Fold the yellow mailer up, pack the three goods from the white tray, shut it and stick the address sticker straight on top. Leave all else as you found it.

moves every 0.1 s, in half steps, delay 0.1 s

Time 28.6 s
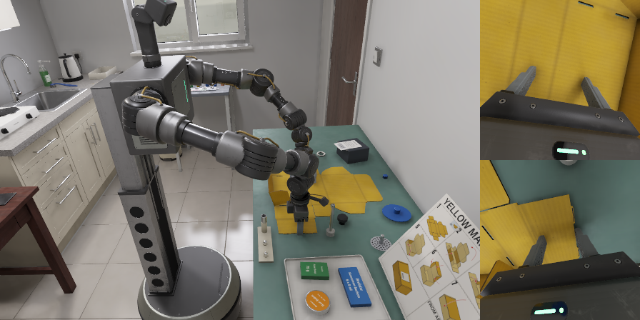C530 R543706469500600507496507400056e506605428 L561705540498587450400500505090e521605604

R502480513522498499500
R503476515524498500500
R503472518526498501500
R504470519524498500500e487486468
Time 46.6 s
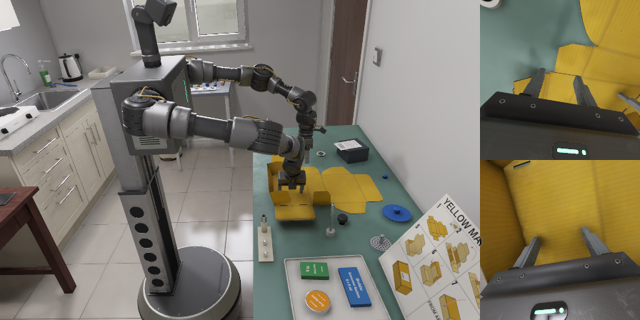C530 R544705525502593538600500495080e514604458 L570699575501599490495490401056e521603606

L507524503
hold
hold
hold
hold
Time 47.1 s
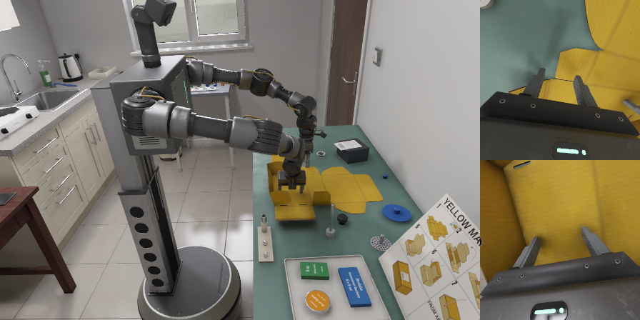C530 R544705525502593538600500495080e514604458 L571702575501600490495490401056e521605605

L506508501
hold
hold
L506506501
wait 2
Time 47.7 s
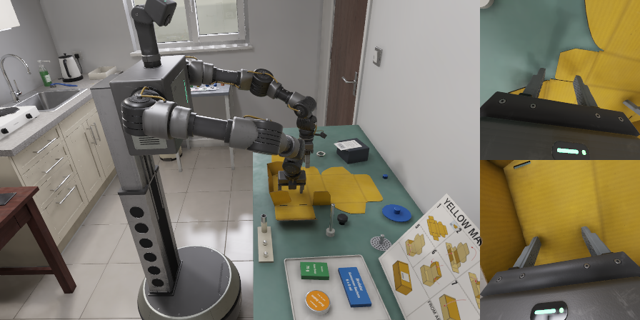C530 R544705525502593538600500495080e514604458 L571702575501600490495490401056e521605605

L505520497500500500490
L506532491
L505530489
L506516488
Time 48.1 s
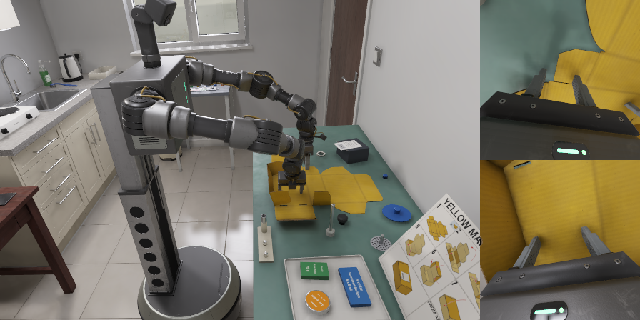C530 R544705525502593537600500495080e514604458 L571705574501600490495490401045e521607603

L504512482
L505512472
L504512475
R503528505 L505510479
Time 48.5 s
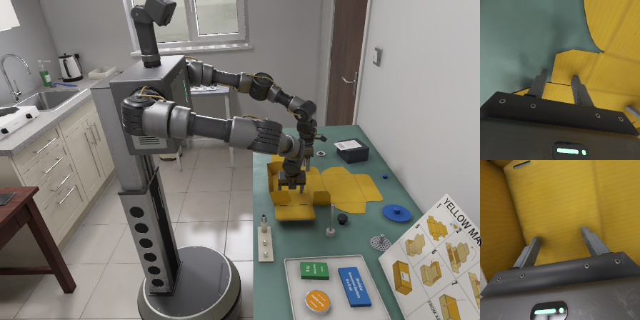C530 R544705525502593537600500495080e514604458 L571706573502600492496492400047e520608599

L503504488491500501500
L503494490487500502500
L503484488481502501500
L505476487478502501500
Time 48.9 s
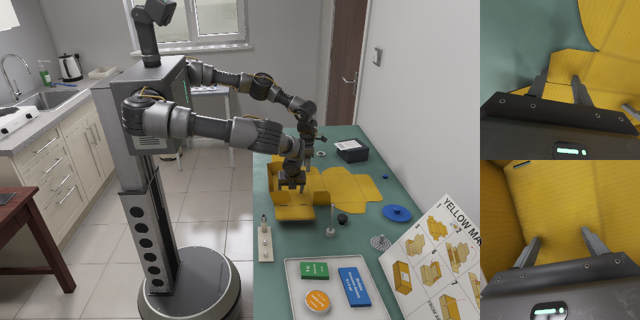C530 R544705525502593537600500495080e514604458 L571705571501599488496488401047e521607603

L504470482483502497500
L504468478489500491500e500476552
L503466470490500485500
L502464462490502480500
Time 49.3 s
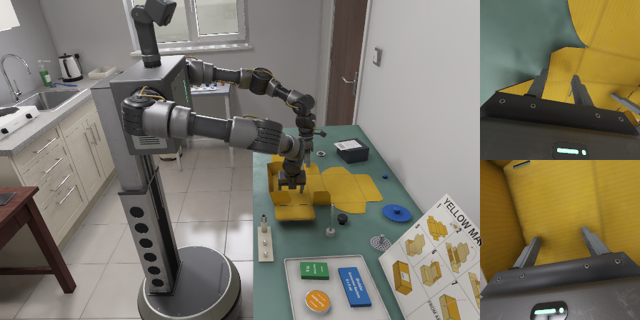C530 R544705525502593537600500495080e514604458 L571697569506598480494480402047e520602615

L501464450489502474500
L501470443487502472500
L504480433487504472500
L509492427489504474500
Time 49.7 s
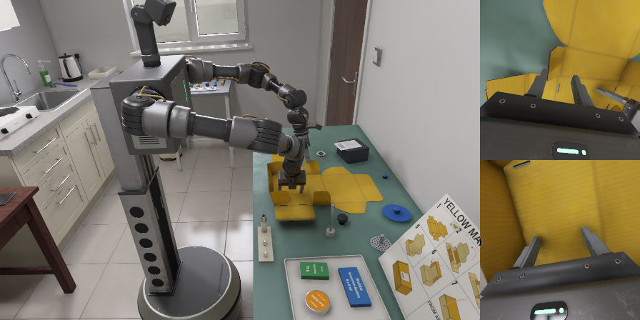C530 R544705525502593537600500495080e514604458 L570688561525593475488477403046e518601624

L516510427488502484500e504518478
L521528433489502495500
L524544444490502500500
L521552453491502501500
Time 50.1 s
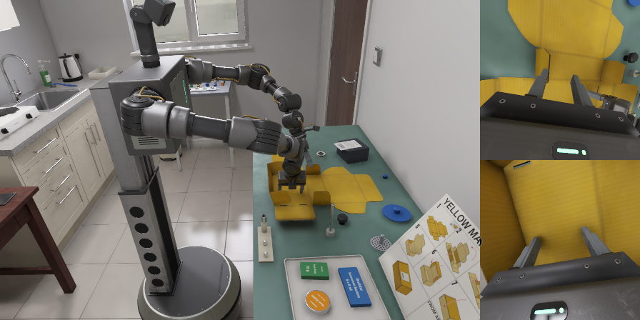C530 R544705525502593538600500495080e514604458 L571687547534589469484473405046e519603619

L516548467493502500500
L514548478
L511546485
L507538490
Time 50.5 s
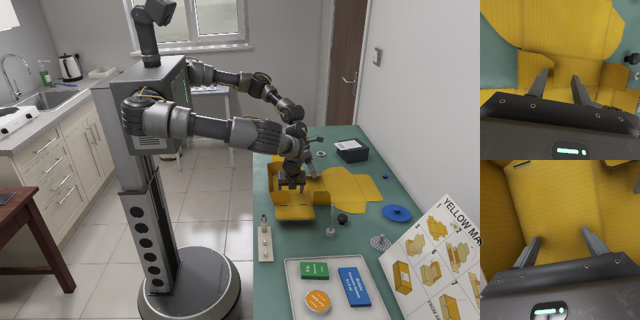C530 R544705525502593537600500495080e514604458 L573698539533587465483469407046e518612609

L505524497
L502508503
L499482523501500502500
L497456547504498502500e503456552
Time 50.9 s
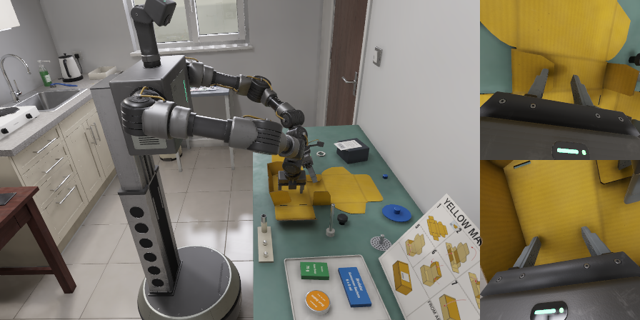C530 R544705525502593537600500495080e514604458 L573700539534587465483469407045e518613611

L503456566512496503500e508448539
L511480571522492506500
L526504557528490512500
L539518541532490514500
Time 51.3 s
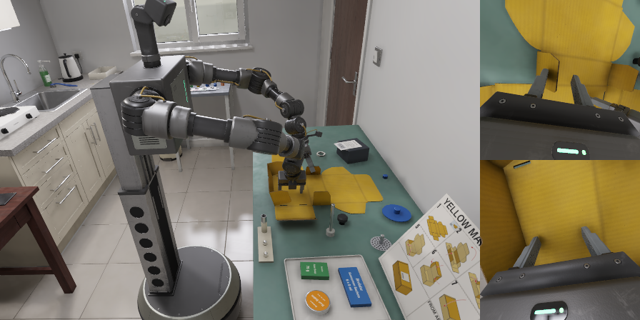C530 R544705525502593537600500495080e514604458 L574693552533591477487480403046e520604613

L539522531531490512500
L533518526527490510500
L522512516516494508500
hold
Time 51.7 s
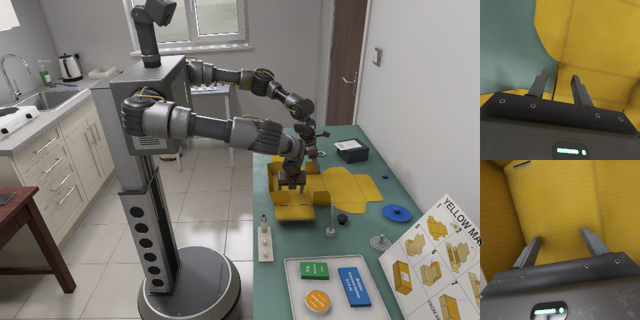C530 R544705525502593538600500495080e514604458 L580696558526596497495499400046e522604596

hold
L506504501502500499500
hold
hold
